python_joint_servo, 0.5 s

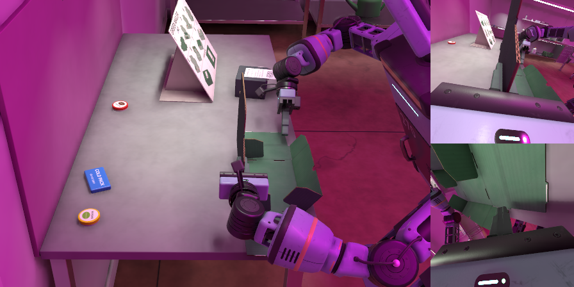R joints 71 80 -59 123 114 -49 33, 400 -248 43, 11 72 -68, -11 -67 -73, 0. L joints 77 27 -42 73 134 -69 -79, 578 65 150, -9 -100 0, -100 9 -2, 3. Torso joints 403. Base. Camera 742 1122 888, -8 -84 -54, -100 8 2
right.servo_j([1.234, 1.405, -1.028, 2.144, 1.995, -0.855, 0.578])
right.gripper.move(0.000)
left.servo_j([1.352, 0.476, -0.731, 1.271, 2.339, -1.210, -1.382])
left.gripper.move(0.003)
torso.move(0.403)
base.move(0.000, 0.000, 0.000)

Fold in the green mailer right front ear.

right.servo_j([1.134, 1.476, -1.099, 2.414, 1.491, -0.635, 0.803])
left.servo_j([1.345, 0.471, -0.735, 1.256, 2.336, -1.219, -1.392])
left.gripper.move(0.000)
